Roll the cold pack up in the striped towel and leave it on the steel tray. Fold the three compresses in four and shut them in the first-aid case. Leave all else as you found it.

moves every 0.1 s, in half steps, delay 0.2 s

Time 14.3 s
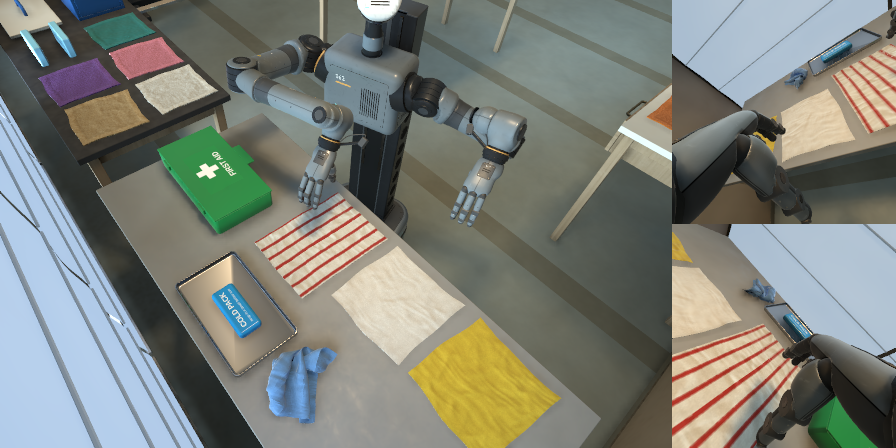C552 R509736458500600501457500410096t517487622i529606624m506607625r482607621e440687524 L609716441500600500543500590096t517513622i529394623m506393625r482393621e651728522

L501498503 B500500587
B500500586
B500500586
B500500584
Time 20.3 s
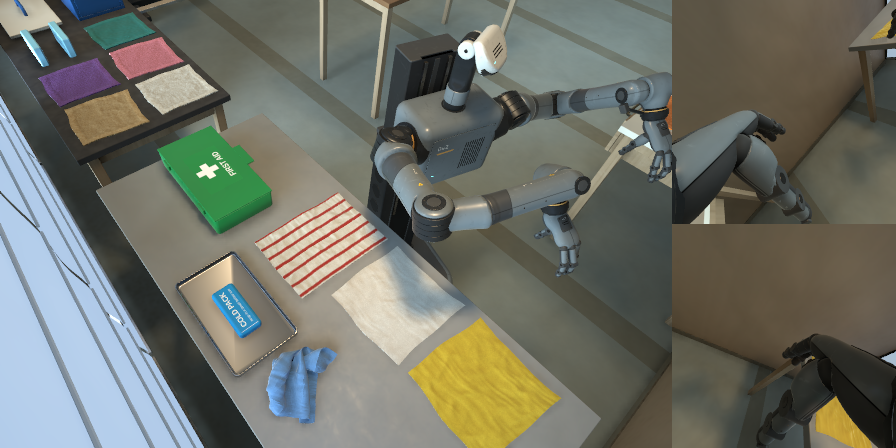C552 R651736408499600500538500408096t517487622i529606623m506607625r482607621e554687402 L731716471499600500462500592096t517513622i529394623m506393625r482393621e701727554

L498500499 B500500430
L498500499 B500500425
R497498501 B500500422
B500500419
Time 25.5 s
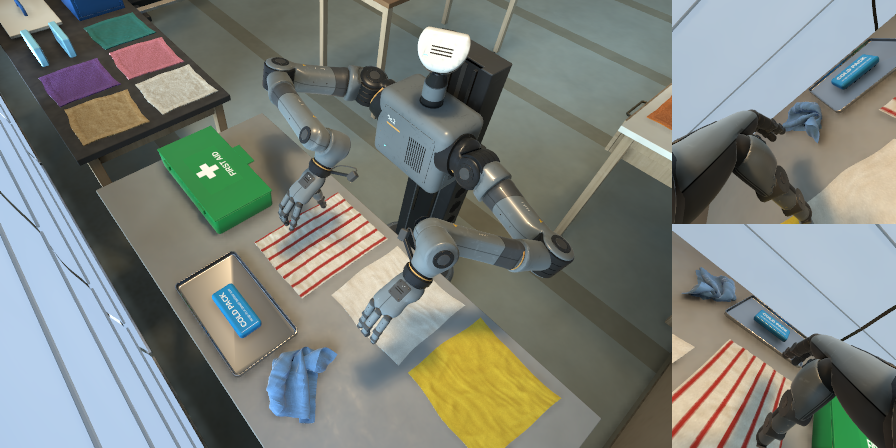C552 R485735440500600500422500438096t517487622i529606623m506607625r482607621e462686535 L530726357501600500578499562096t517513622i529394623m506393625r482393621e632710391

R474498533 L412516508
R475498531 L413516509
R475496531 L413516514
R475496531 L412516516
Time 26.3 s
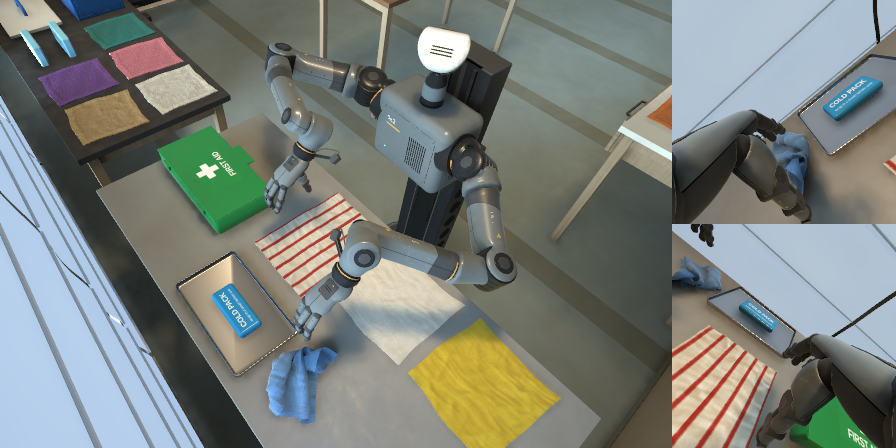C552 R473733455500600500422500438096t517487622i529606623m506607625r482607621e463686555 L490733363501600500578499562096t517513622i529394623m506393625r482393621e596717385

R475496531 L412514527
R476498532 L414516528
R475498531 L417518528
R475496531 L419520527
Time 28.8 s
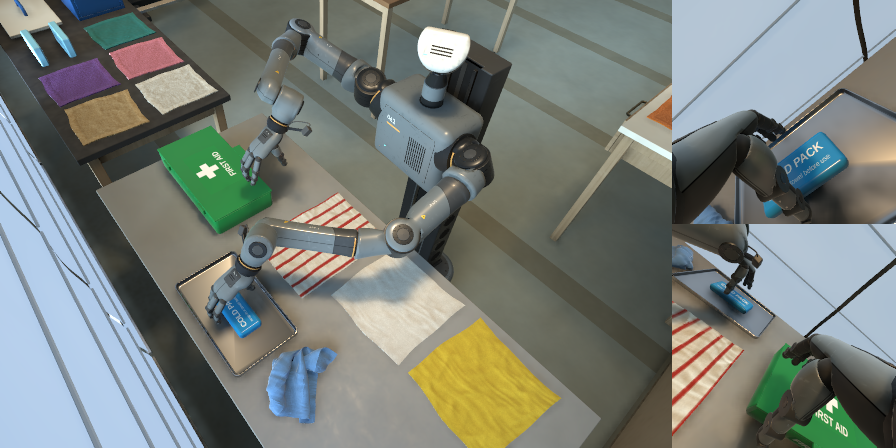C552 R455731477500600500422500438096t517487622i529606623m506607625r482607621e475682582 L439757381500600500578500562096t517513622i529394623m506393625r482393621e548720408

L500512500
L500512500
L502512501
L502512501
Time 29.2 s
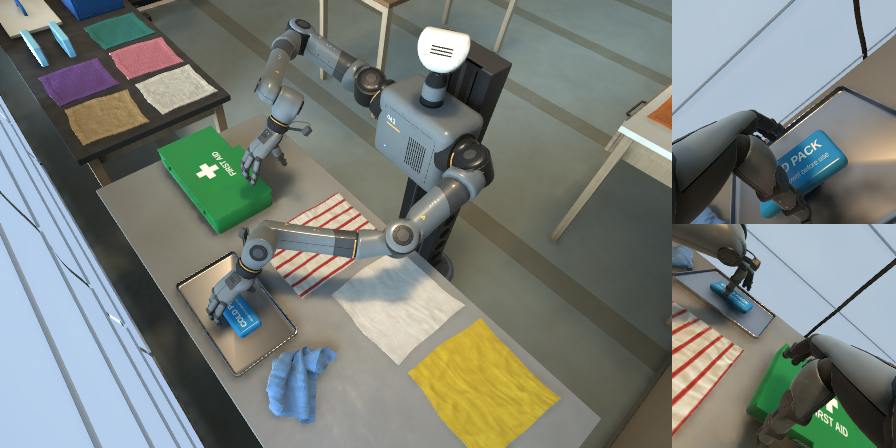C552 R455731477500600500422500438096t517487622i529606623m506607625r482607621e475682582 L438760381500600500578500562096t517513622i529394623m506393625r482393621e548721409

L501510498
L500510500
L500512500500498500500
L500512500
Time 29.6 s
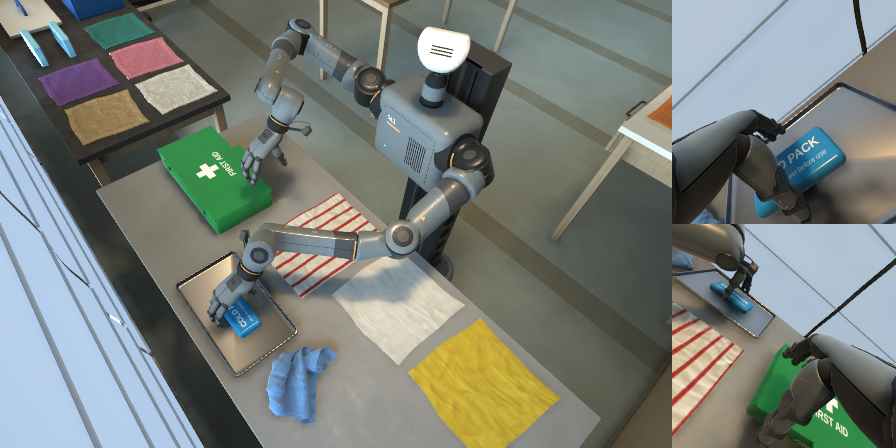C552 R455731477500600500422500438096t517487622i529606623m506607625r482607621e475682582 L439762381500600500578500562096t517513622i529394623m506393625r482393621e548722409

L500510500
L501510498
L501512498
L500512500
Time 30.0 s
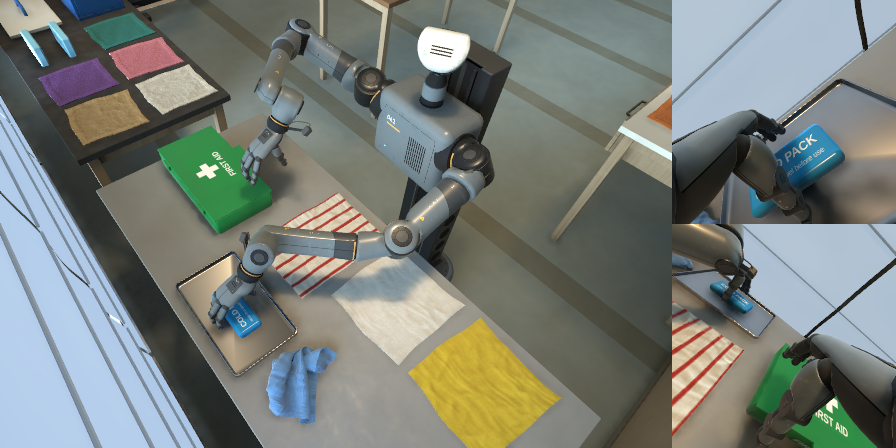C552 R455731477500600500422500438096t517487622i529606623m506607625r482607621e475682582 L439765381500600500578500563096t517513622i529394623m506393625r482393621e548723409

L500512500
L503510499
L503510499
L501510498
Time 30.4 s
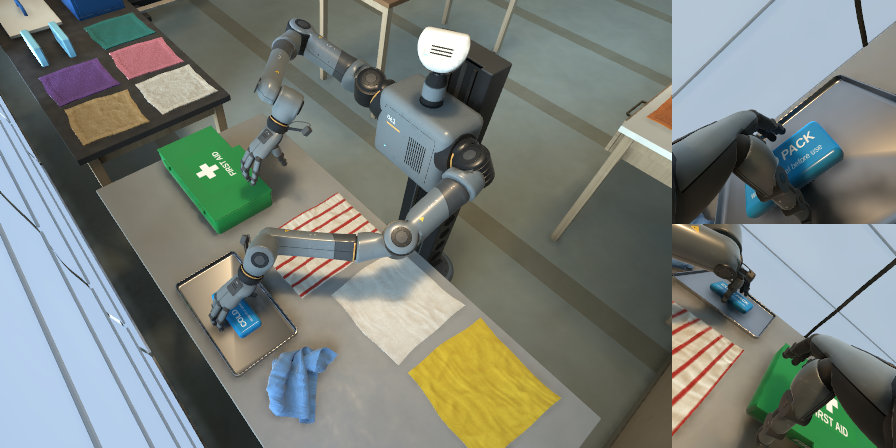C552 R455731477500600500422500438096t517487622i529606623m506607625r482607621e475682582 L439767381500600500578500563096t517513622i529394623m506393625r482393621e548724410

hold
hold
hold
hold
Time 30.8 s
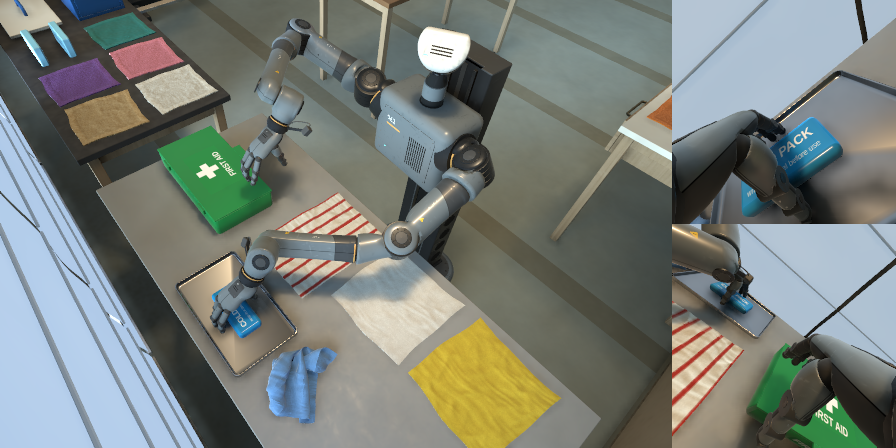C552 R455731477500600500422500438096t517487622i529606623m506607625r482607621e475682582 L439769380500600500578500563096t517513622i529394623m506393625r482393621e548724410

hold
L499498502
Le500494496
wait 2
Lm500501500r500501500
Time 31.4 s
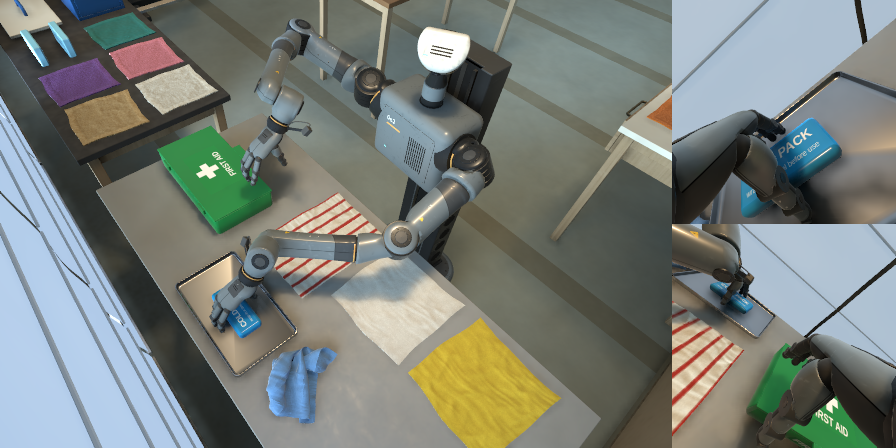C552 R455731477500600500422500438096t517487622i529606623m506607625r482607621e475683582 L439769381500600500578500563096t517513622i529394623m506393625r482393621e548724409

Lt500496501i500504501m500505500r500505500
hold
Li500504501m500505500r500505500
Lt500494501i499506500m500505500r500505500
Lt500492501m500505500r500505500
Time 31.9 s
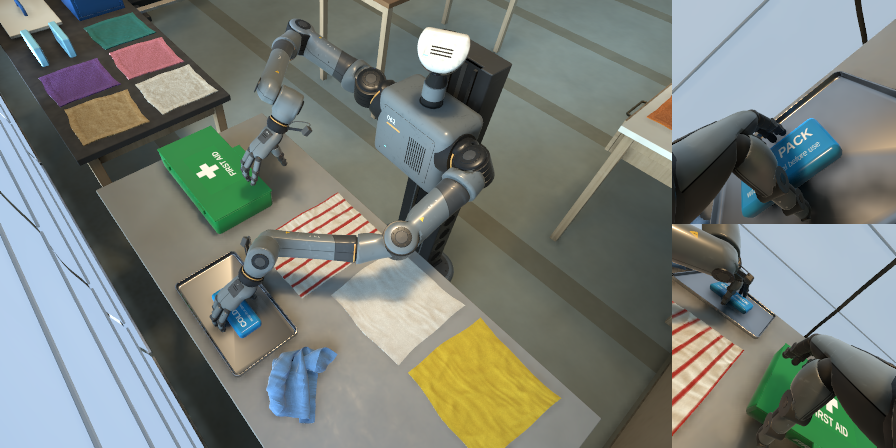C552 R455731477500600500422500438096t517487622i529606623m506607625r482607621e475683582 L439769381500600500578500563095t517509623i529398625m506397625r482398621e548724409

Li500505500m500505500r500505500
Lt500496500i500505500m500505500r500505500
Lt500497500i499505500m500505500r500505500
Lt500497500i500505500m500505500r500505500
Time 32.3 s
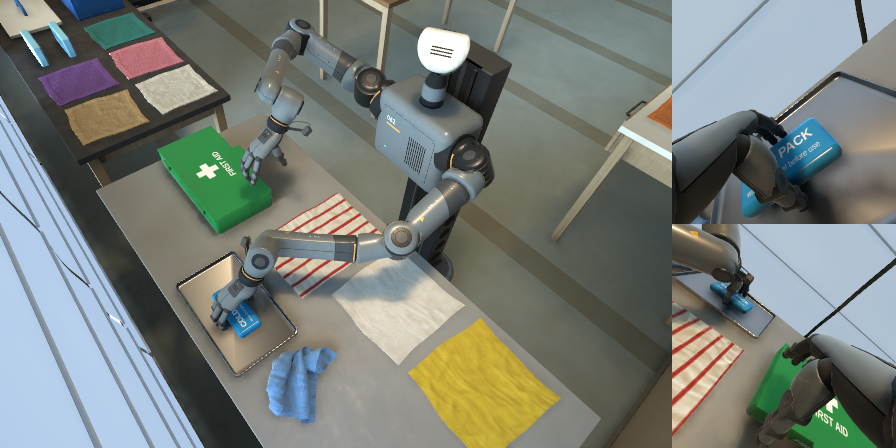C552 R455731477500600500422500438096t517487622i529606623m506607625r482607621e475683582 L439769381500600500578500563081t517501624i528404625m506403625r483404621e548724409

Lt500496500i500505500m500505500r500505500
Li499505500m500505500r500505500
Lt500496500i500505500m500505500r500505500
Lt499496500i500499500m500505500r500505500
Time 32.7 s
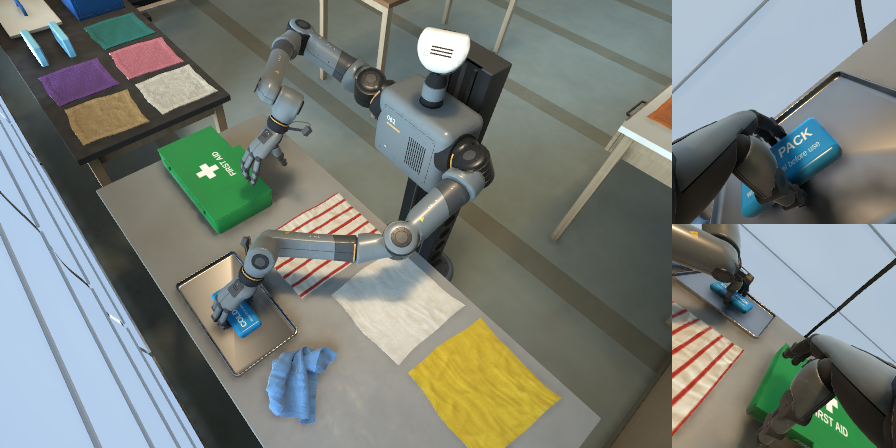C552 R455731477500600500422500438096t517487622i529606623m506607625r482607621e475683582 L439769381500600500578500563071t517498624i527410625m506410624r484410621e548724409

Lt499501500i500499500m500505500r500505500
Lt500496500i500504500m500501500r500501500
Lt500487500i499509500m500502500r500501500
Lt501478500i499512500m500503500r500502500
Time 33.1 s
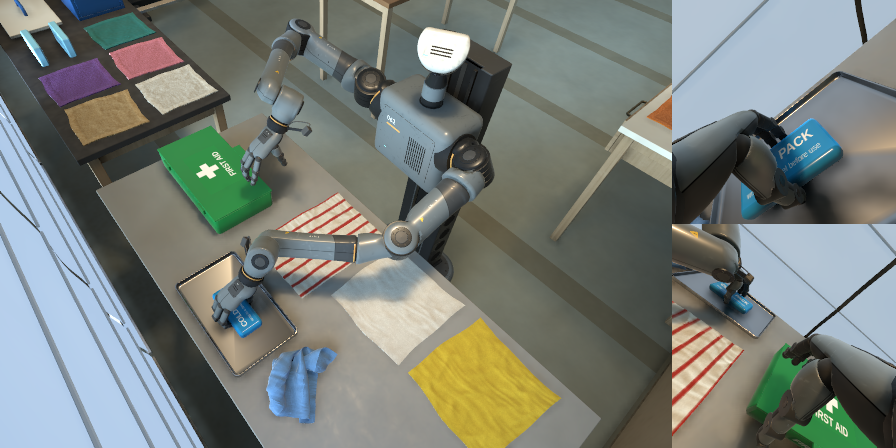C552 R455731477500600500422500438096t517487622i529606623m506607625r482607621e475683582 L439769381500600500578500563067t517497624i527413625m506413625r484414621e548724409

Lt501479499m500505499
Lt501479499i499512500m500506499
Lm500507499
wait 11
L500482500
L502464501t502480499i499512499
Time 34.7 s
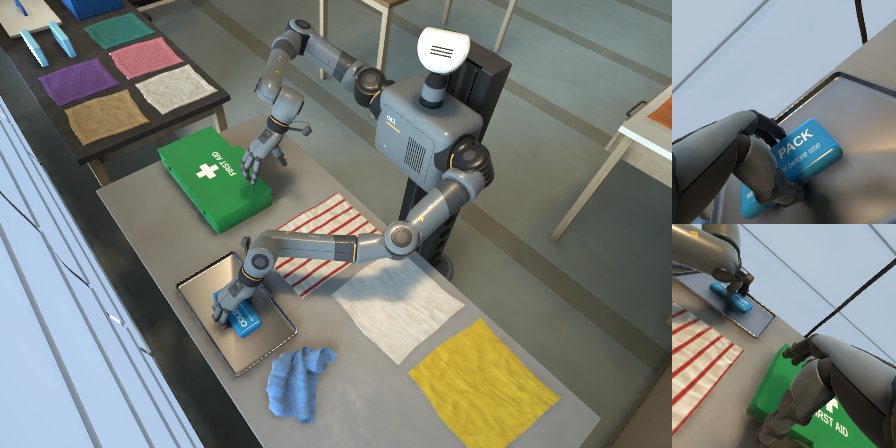C552 R455731477500600500422500438096t517487622i529606623m506607625r482607621e475683582 L439769381500600500578500563065t517495624i527414625m506413625r484414621e548724409

L502448504
L507444509500502500500
L516446521
L528456531
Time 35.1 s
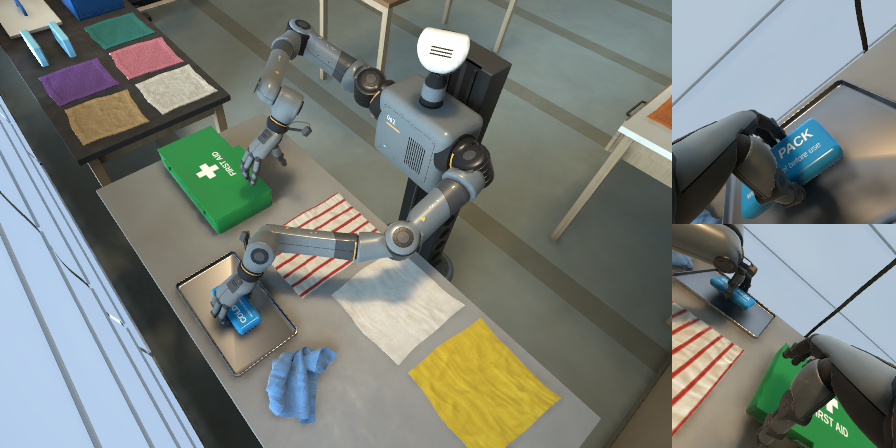C552 R455732477500600500422500438096t517487622i529606623m506607625r482607621e475683582 L439760381500600500578500563065t517495624i527414625m506414625r484414621e549721407

L533468535
L529478533
L517488522
hold
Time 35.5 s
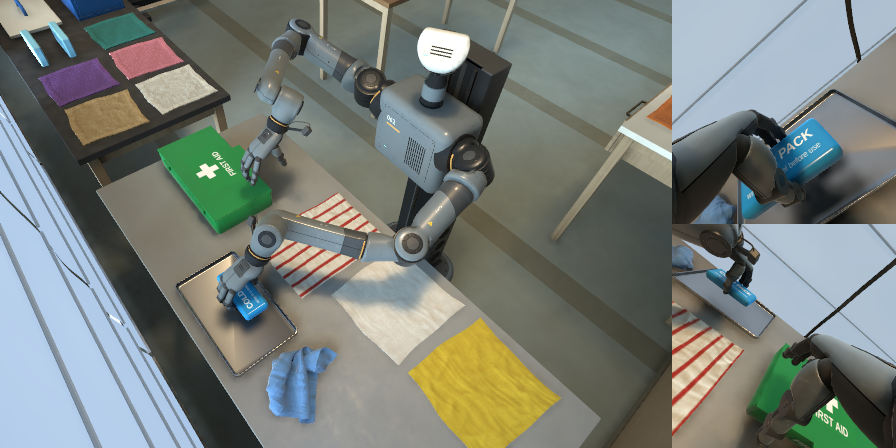C552 R455731477500600500422500438096t517487622i529606623m506607625r482607621e475683582 L445753388499600500578500562065t517495624i527414625m506414625r484414621e554722403

hold
hold
B499500500
B490500501
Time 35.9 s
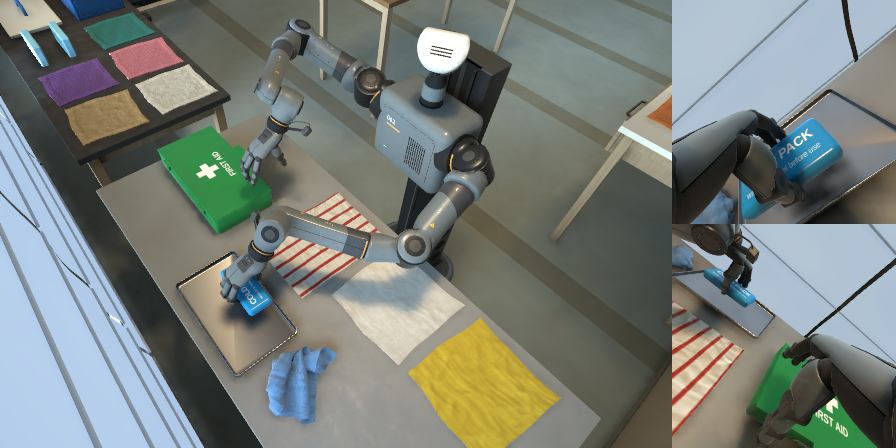C552 R455732477500600500422500438096t517487622i529606623m506607625r482607621e475683582 L446753389500600500578500562065t517495624i527414625m506414625r484414621e555723402

B476500504
B462500508
B456500510
B458500509
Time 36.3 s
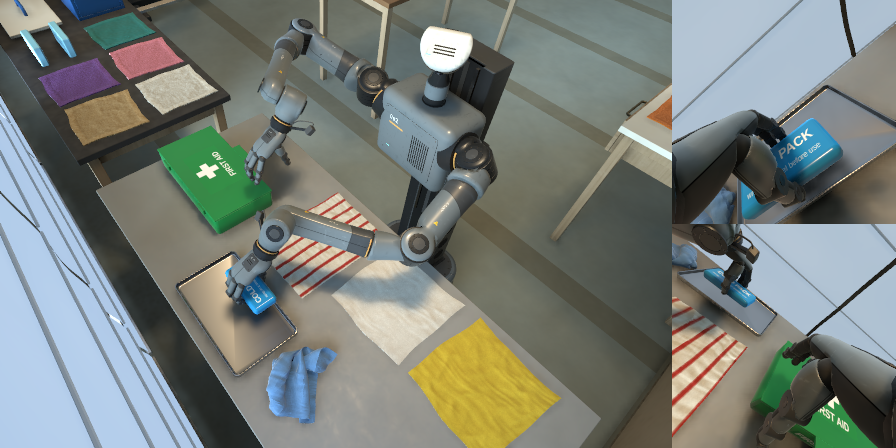C552 R462732481501600501422501437096t517487622i529606623m506607625r482607621e482683587 L453754393501600501578499563065t517495624i527414625m506414625r484414621e563723408

B470500507
B487500503
hold
hold
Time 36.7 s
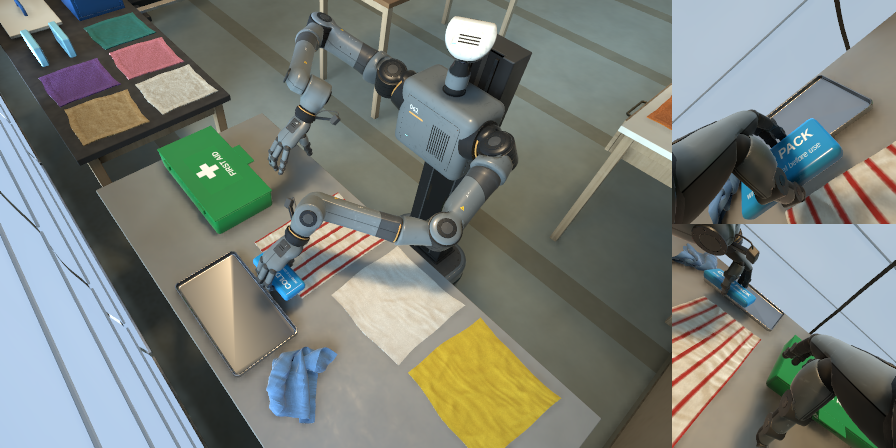C552 R475731487500600500424500435096t517487622i529606623m506607625r482607621e491683593 L468752399499600500576500565065t517495624i527414625m506414625r484414621e576723415

hold
hold
hold
hold
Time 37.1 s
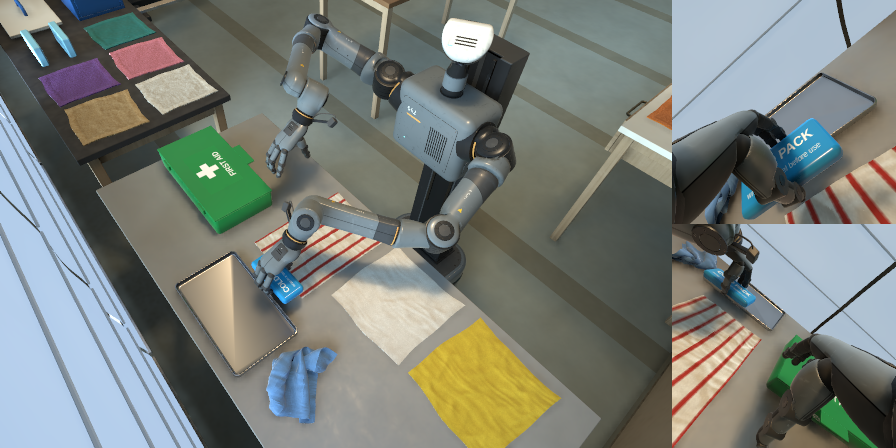C552 R474731487500600500424500435096t517487622i529606623m506607625r482607621e491683593 L467752399500600500576500565065t517495624i527414625m506414625r484414621e575723415

hold
hold
hold
L507496511
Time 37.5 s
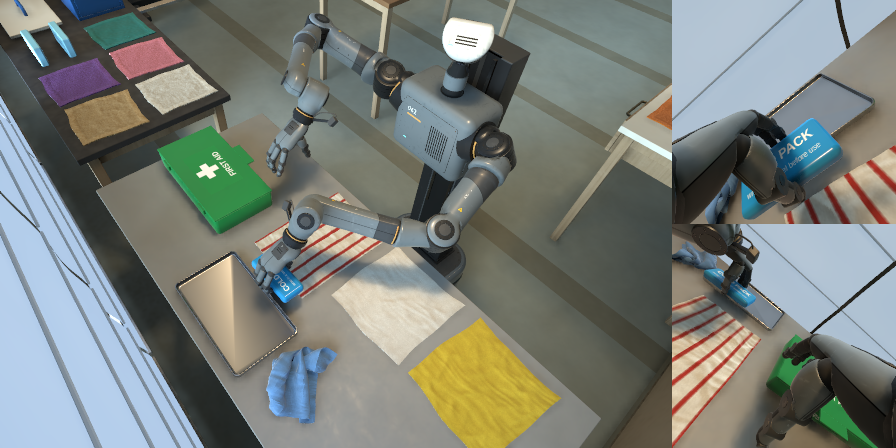C552 R473732487500600500424500436096t517487622i529606623m506607625r482607621e491683593 L466753399500600501576500564065t517495624i527414625m506414625r484414621e575723415

L513498521
L523498536
L531496553500502500500
L539498564
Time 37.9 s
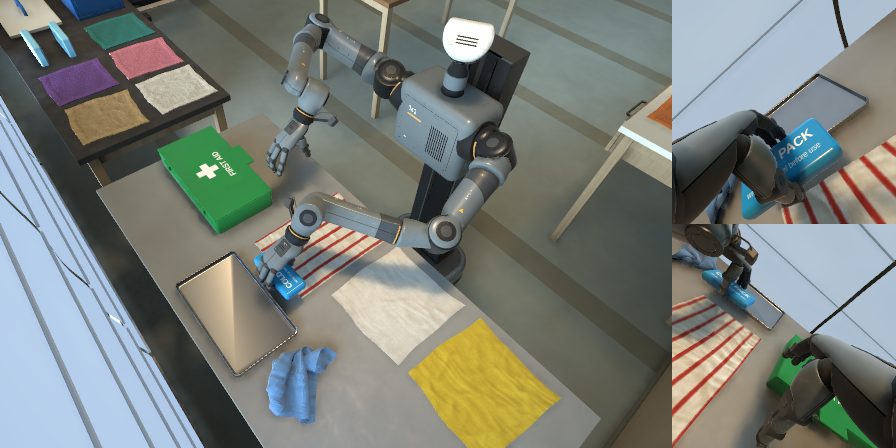C552 R474732487500600500424500436096t517487622i529606623m506607625r482607621e491683593 L470753405500600500577500564065t517495624i527414625m506414625r484414621e577725414

L542498566
L544498567
L545500566500502500500e522516494
L545500561e519514495
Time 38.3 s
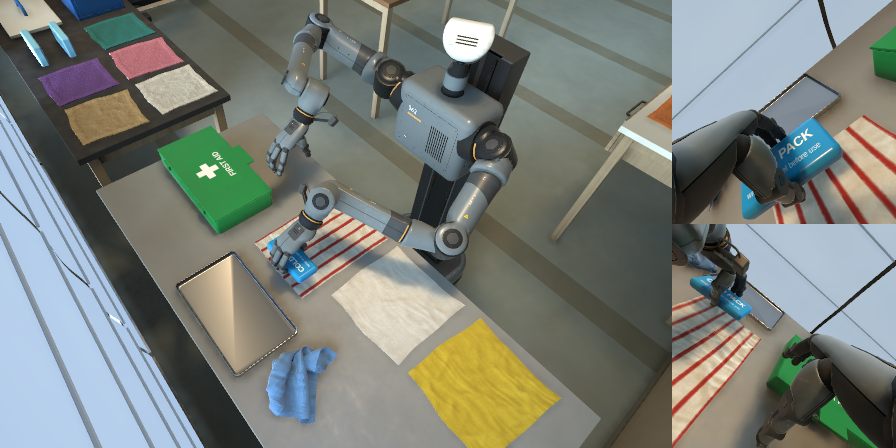C552 R474732487500600500424500435096t517487622i529606623m506607625r482607621e491683593 L479753419499600500577501564065t517495624i527414625m506414625r484414621e583730413

L544500559e515514497
L544502559499502497500
L544504556
L545514554
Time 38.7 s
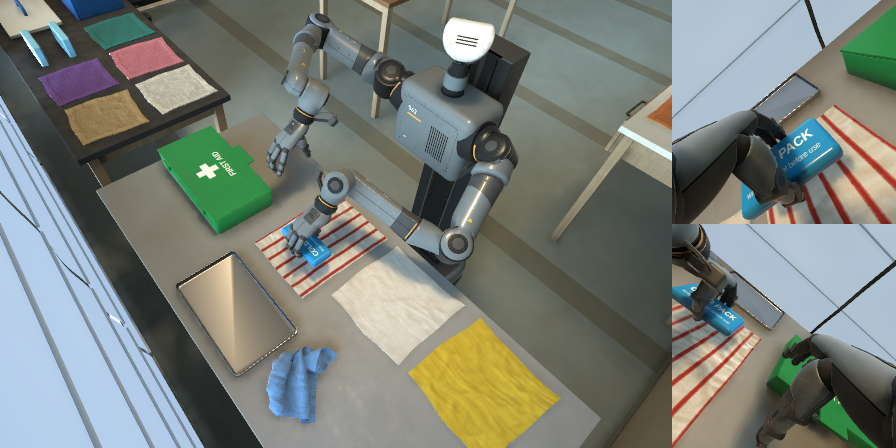C552 R474732487500600500424500435096t517487622i529606623m506607625r482607621e491683593 L487753431499600500578501563065t517495624i527414625m506414625r484414621e587733412

L544524551
L541534545
L536538537
L526532527
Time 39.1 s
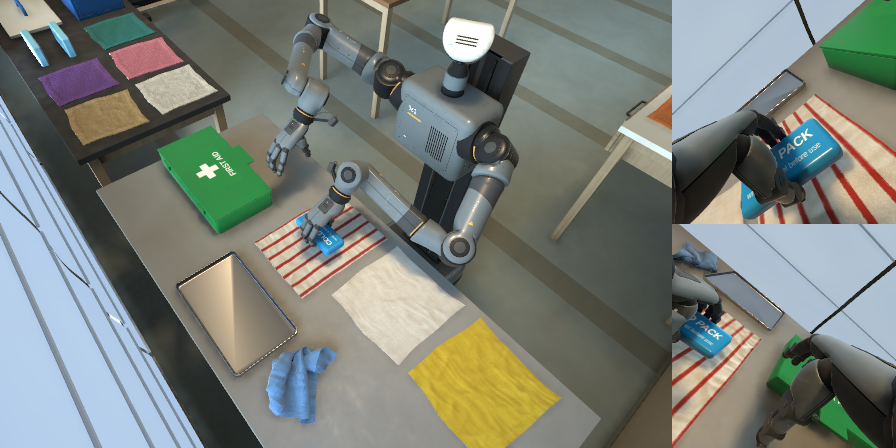C552 R474731487500600500424500435096t517487622i529606623m506607625r482607621e491683593 L496758442499600499578501563065t517495624i527414625m506414625r484414621e591739413

L516518516
L508508507
L503500502
hold
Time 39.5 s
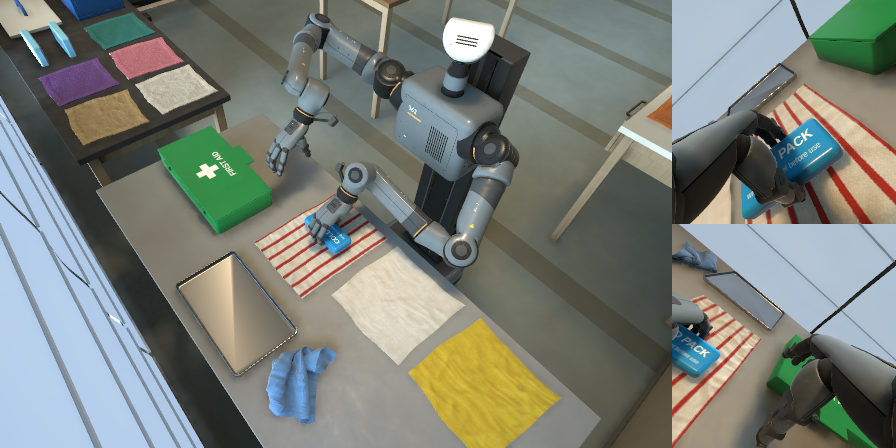C552 R474731487500600500424500435096t517487622i529606623m506607625r482607621e491683593 L500764446500600499578501563065t517495624i527414625m506414625r484414621e593742414

hold
L500498500
L500502500
L500506500
L500508500502500501500
L500508500
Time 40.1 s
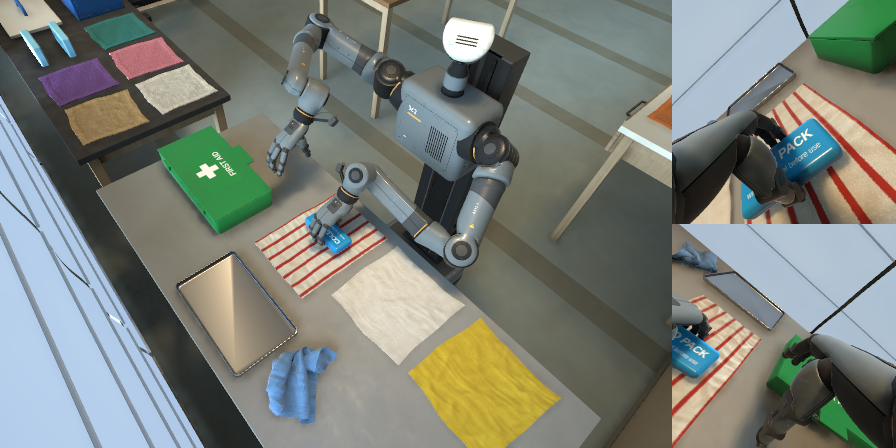C552 R474731487500600500424500435096t517487622i529606623m506607625r482607621e491683593 L500764446500600499578500563065t517495624i527414625m506414625r484414621e594742414

L500510500e502496497
L500510500
L500508500
L499508502501500498500
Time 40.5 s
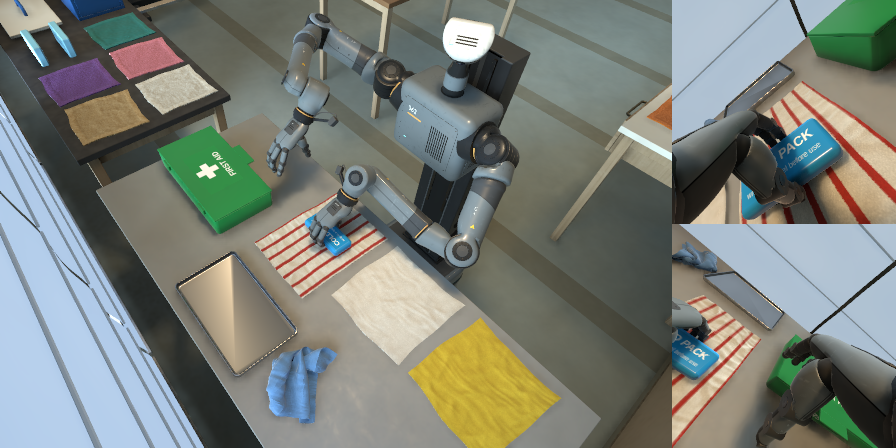C552 R474731487500600500424500435096t517487622i529606623m506607625r482607621e491683593 L500767445500600500578500563065t517495624i527414625m506414625r484414621e595742414

L499508502
L500508500
hold
hold
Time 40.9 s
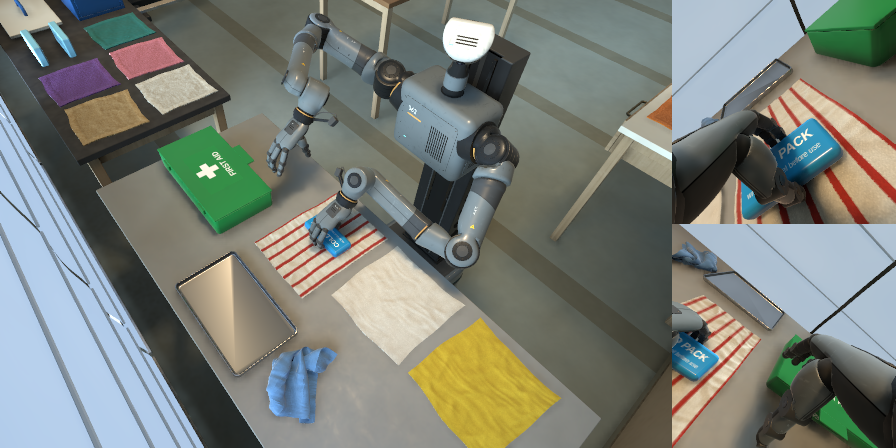C552 R474731487500600500424500436096t517487622i529606623m506607625r482607621e491683593 L500769446500600501578499563065t517495624i527414625m506414625r484414621e595743414

hold
L500498500t500490500i500506500m500503500r500501500
Lt500499500i500501500m500501500r500501500
Lt500501500i500499500m500499500r500499500
Lt500501500i500498500m500498500r500498500
Lt500501500i500497500m500497500r500497500
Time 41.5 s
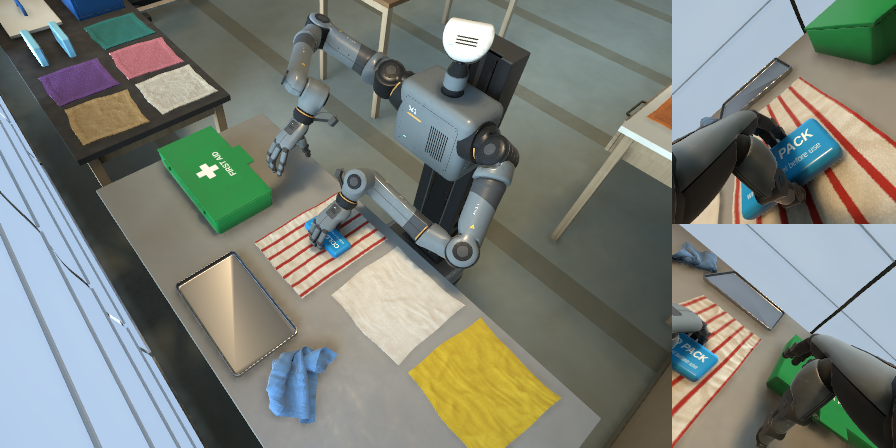C552 R474731487500600500424500435096t517487622i529606623m506607625r482607621e491683593 L500769445500600501578499563067t517497624i527413625m506413625r484414621e595743414

Lt500502500i500497500m500497500r500496500
Lt500509500i501491500m500490500r499490500
Lt500508500i501491500m500490500r499490500
Lt500505500
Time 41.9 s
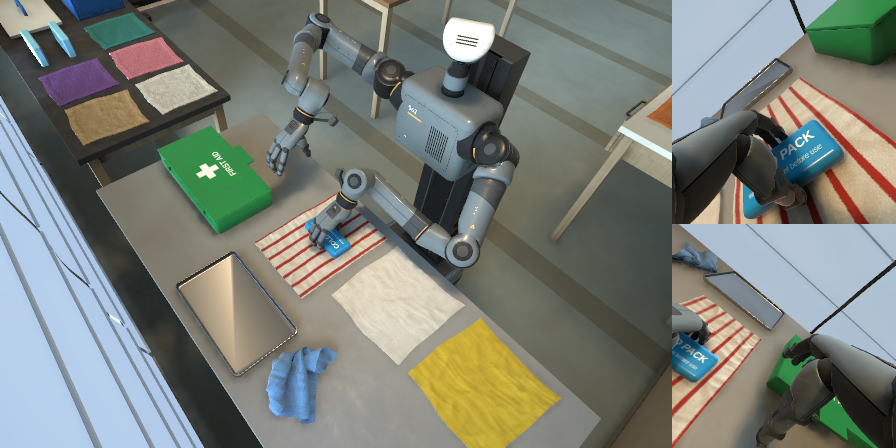C552 R474731487500600500424500435096t517487622i529606623m506607625r482607621e491683593 L500769445500600500578500563072t517499624i528410625m506410625r484410621e595743414

hold
hold
hold
hold
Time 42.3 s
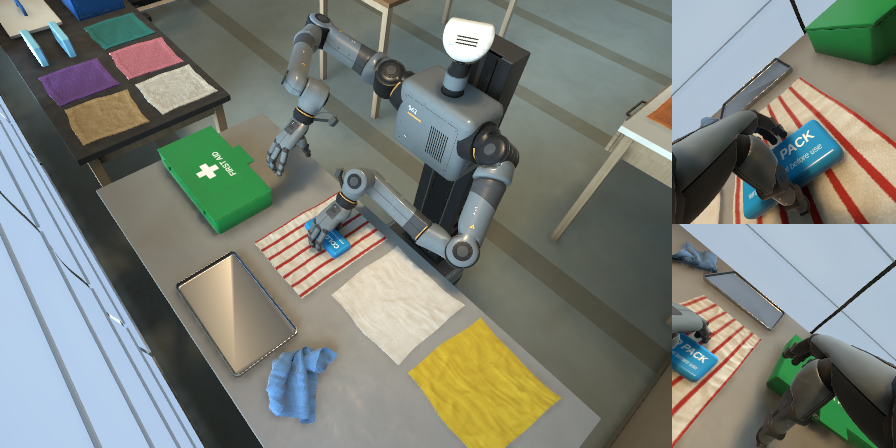C552 R474731487500600500424500435096t517487622i529606623m506607625r482607621e491683593 L500769445500600500578499563088t517506624i528402625m506401625r483401621e595743414

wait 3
R500496500 L500496500
R500482500e500482500 L500484500e502484501
R500466500e500464500 L500466500e502466501
R502452501e500454500 L500452500e500454500
R502446501e500454500 L502446501e498454499
R500450500e500456500 L500448500e498454499
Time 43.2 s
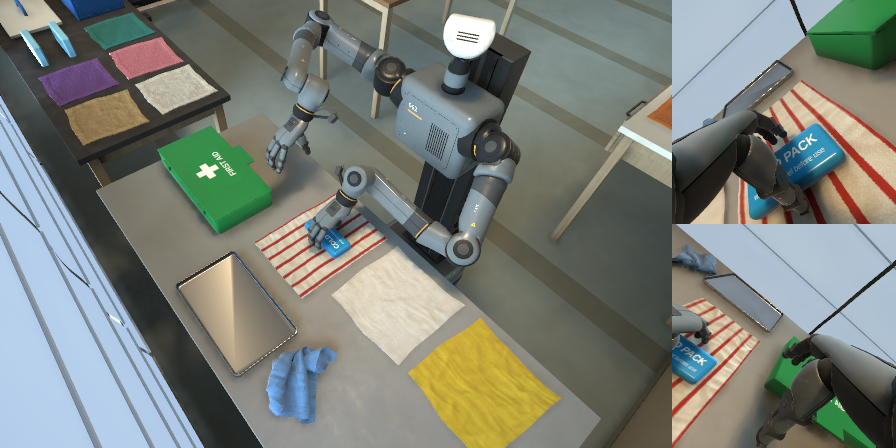C552 R474726487500600500424500436096t517487622i529606623m506607625r482607621e491676593 L500764445500600501578499563088t517506624i528402625m506401625r483401621e595737414

R500456500e500456500 L500456500e500456500
R500460500e500456500 L500462500e503458499
R500470500e500460500 L500472500e504462500
L500486500e503478499
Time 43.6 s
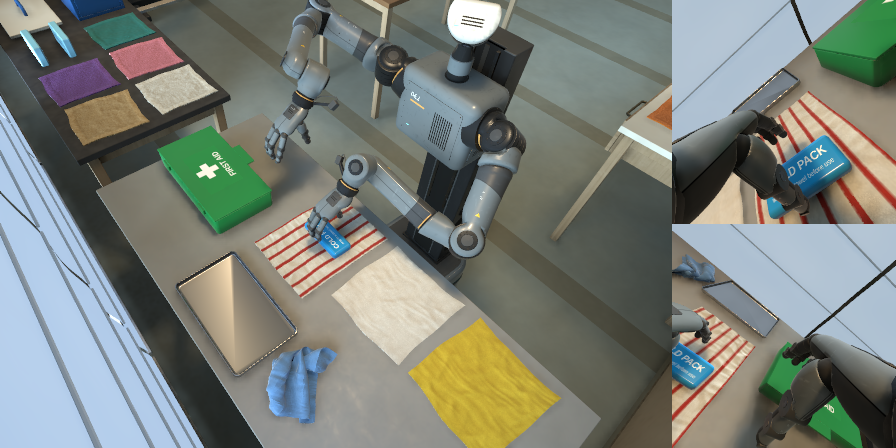C552 R474715487500600500424500435096t517487622i529606623m506607625r482607621e491667593 L500753445500600500578500563088t517506624i528402625m506401625r483401621e595727414

hold
hold
hold
hold
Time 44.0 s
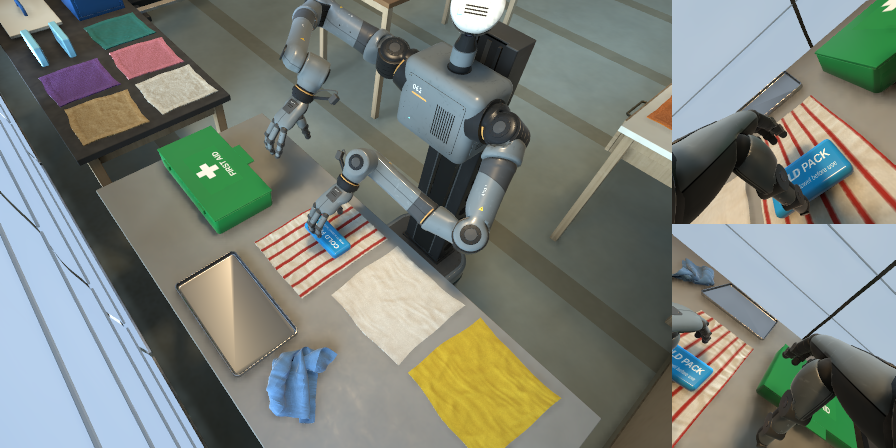C552 R474713487500600500424500435096t517487622i529606623m506607625r482607621e491664593 L500751445500600501578499563088t517506624i528402625m506401625r483401621e595724414

R505500499t500502501i500498501m500497500r500497500 L507498500t500499500i500503500m500502500r500502500
R511506497t500508502i499492501m500492500r501492500 L512498495t500493500i499509500m500508500r501508500
R520514493t500511501i499489501m500488500r501488500 L522500490t500489500i499512500m500512500r501512500
R528522491500498500500t500511501i499488500m500488500r501489500 L531500486500502500500t500490499i499512500m500512500r501511500
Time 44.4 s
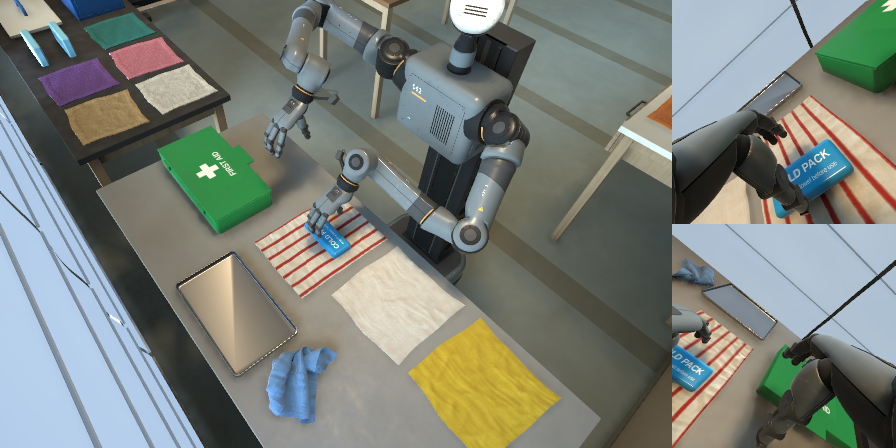C552 R474713487500600500424500435096t517488622i529605624m506605625r482605621e491664592 L501751445500600500578499563086t517505624i528404625m506402625r483402621e596724414

R539530488t500512500i499489500m500488500r501488500 L541500485t500491499i499512500m500512500r501512500
R547536488500498500500t500512500i499488500m500488500r501488500 L549500484500502500500t500490500i499512500m500512500r501512500
R547540488t500512500i499488500m500488500r501488500 L551502484500504500500t499489500i499511500m500512500r501512500
R546544490500498500500t500512500i499488500m500488500r501488500 L549502484t500489500i500505500m500505500r500505500
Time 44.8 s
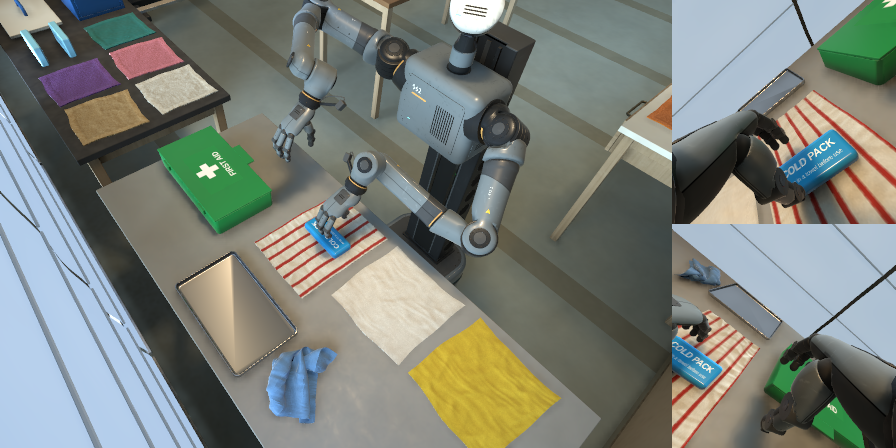C552 R481719485500600500424500435070t517503624i527589625m506590625r484590621e488666590 L508751442500600500579500562057t517492623i527419625m506417625r484417621e605725411

R543546490500498500500t500511500i499488500m500488500r501488500 L546502490500502500500t500491500i500504500m500505500r500505500
R540546491500498500500t500509500i500495500m500495500r500495500 L543502493500502500500t500498500i500504500
R539546493500498500500t500502500i500496500m500495500r500495500 L542502495500504500500i500502500e547488491
R536546493500498500500t500502500i500498500m500497500 L540504496t500499500i500501500
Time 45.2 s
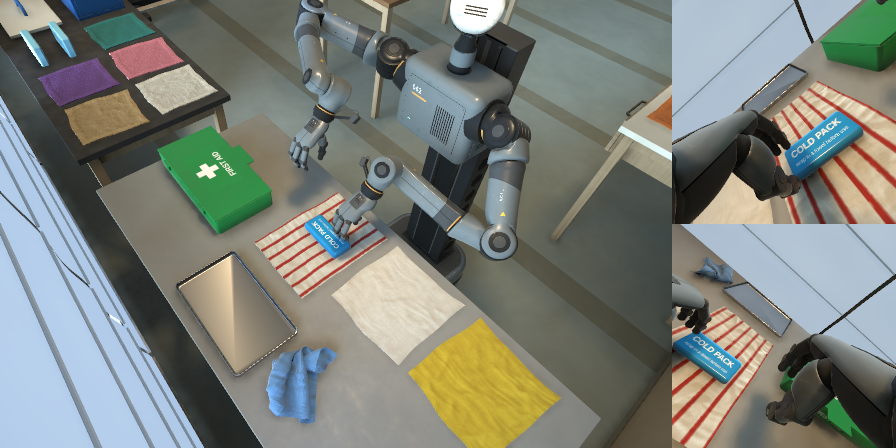C552 R492730482500600500425500433039t517518624i526573625m506574625r485574621e485670584 L520751439500600500580500560036t517480624i526428625m506427625r485427621e617724409

R534548497500498500500m500499500 L538504499500502500500t500491498i500504499m500503499
R531550499500498500500t501511498i499493499m500497499 L535504504498502499500t500498500i500499500m500501500
R531552499t500502500i500499500m500499500 L533508508t500499500
R528552500500498500500i500501500 L531510511500502500500m500499500
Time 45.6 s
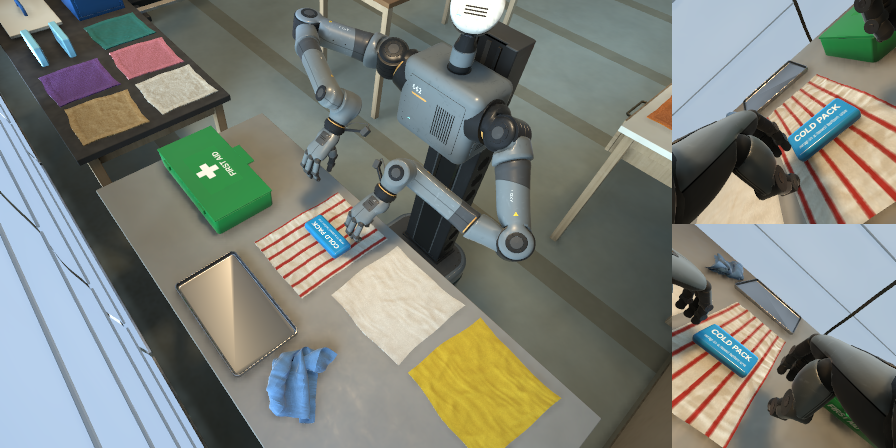C552 R500740481500600500426500432033t517522624i526570625m506572624r485572621e482675579 L528752439499600500581501558029t517476623i526431624m506430624r485428621e626723408

R527554502 L528516512i500499500e535536527
R525556501 L526526511500502500500e539566553
R522556502 L524534514e537554547
R520554502500498500500 L521536515500502500500e530524527
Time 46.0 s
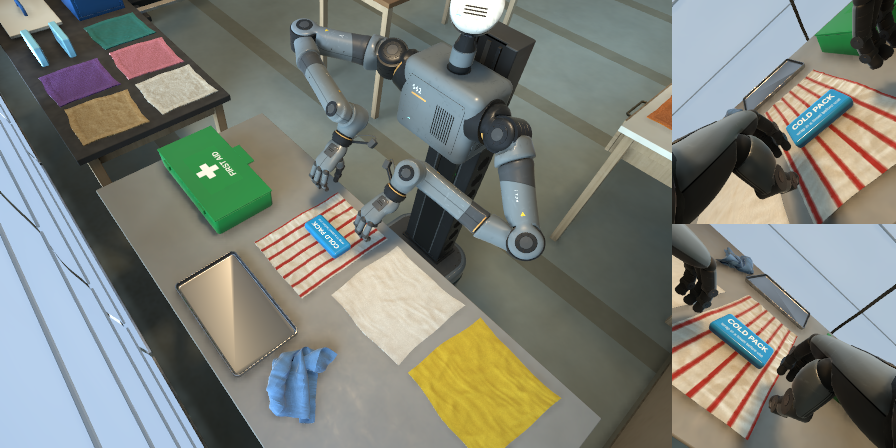C552 R505751481500600500427500432033t517522624i526571625m506571625r485572621e480682575 L534755441499600500582500557032t517478623i526428625m506429624r485428621e633729414

R517548503 L517534515e524508514
R513540501 L512530514
R508528502 L508522510
R505516503 L506514506
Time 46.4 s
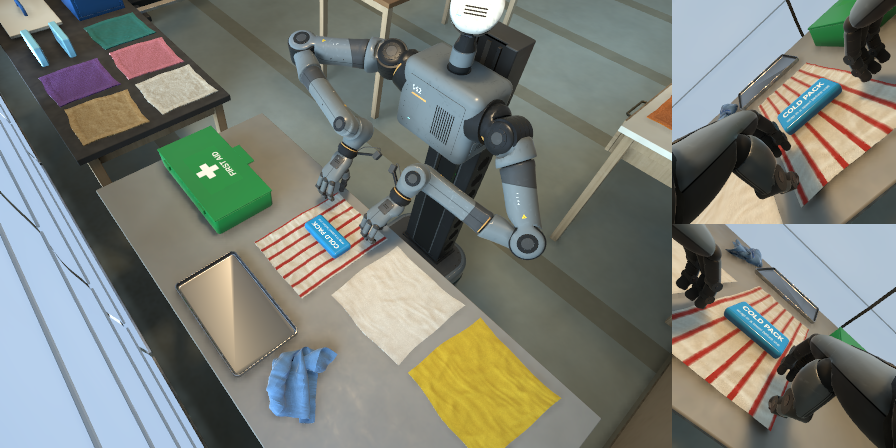C552 R509762482500600500428500431033t517522624i526571625m506571625r485572621e479689571 L538762444499600500583501556032t517478623i526429625m506429624r485428621e639733418

L502506504
R500502500
R500500500
hold
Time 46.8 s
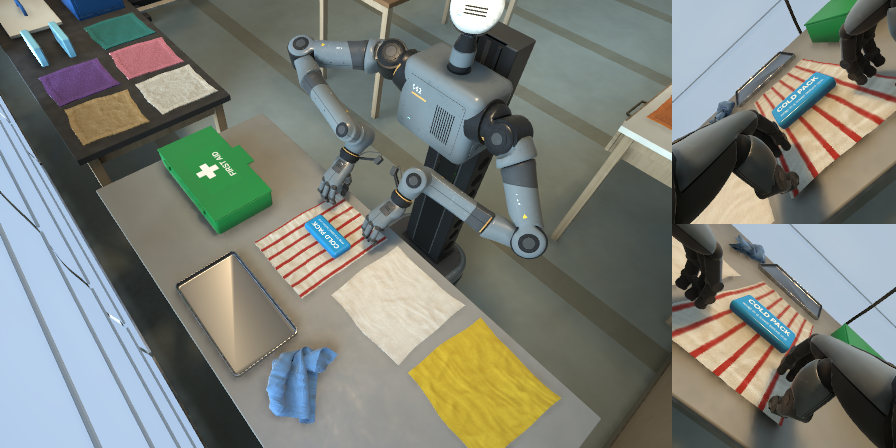C552 R510765482500600500428500431033t517522624i526571625m506571625r485572621e479691571 L539765446499600500583501556032t517478623i526429625m506429624r485428621e640733419

hold
hold
R500504500 L500504500
R498514499 L500514500
R498522499 L500522500
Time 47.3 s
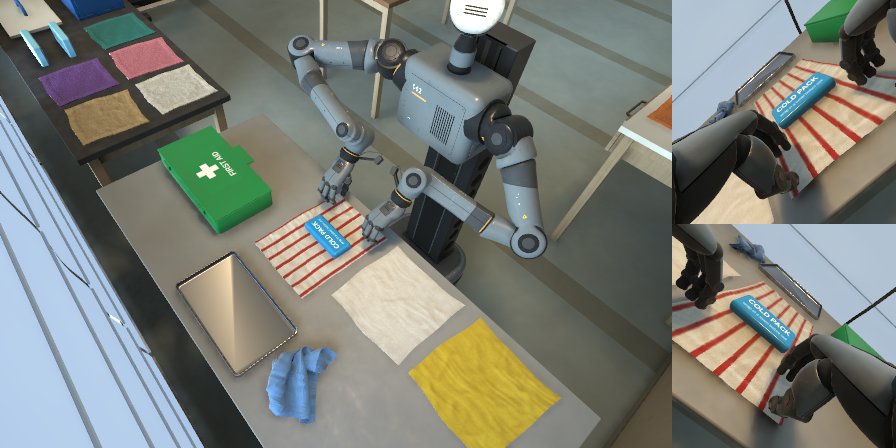C552 R510766482500600500428500431033t517522624i526571625m506571625r485572621e479691571 L539766446499600500583501556032t517478623i526429625m506429624r485428621e640733419

R501524498 L498524499
R500522500 L498522499501500498500
R498522499 L500522500
R498518499 L500518500
